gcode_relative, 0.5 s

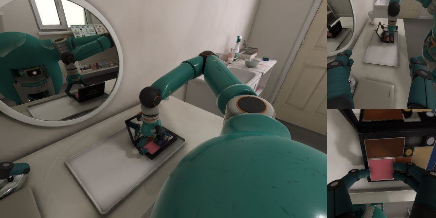R 376 -186 799, -1 -2 -100, -9 -100 2, 46, tips 0 -32 130, 12 31 131, -12 31 131. L 429 169 1055, 7 -84 -54, -100 -3 -8, 126, tips 0 75 145, 12 -74 147, -12 -74 147. Base. Camera 84 161 1266, 49 -70 -52, -80 -59 4

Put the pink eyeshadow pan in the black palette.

T1 G91 G1 X0.0 Y0.0 Z0.0 A0.0 B0.0 C0.0 S52.8
T1 M100 (thumb) 0.0 -6.7 3.0
T1 M100 (index) 0.0 5.9 4.0
T1 M100 (middle) 0.0 5.9 3.0
